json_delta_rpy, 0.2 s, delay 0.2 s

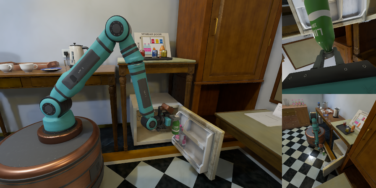R 727 -412 518, 98 -17 -9, 17 98 -1, 29. Base. Camera 18 -961 967, 56 77 -31, 81 -59 0

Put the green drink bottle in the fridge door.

{"arm": {"position": {"x": 5.3, "y": -16.3, "z": -45.0}, "rotation": {"roll": 0.1, "pitch": -0.4, "yaw": -1.6}, "grip": 0.23}}
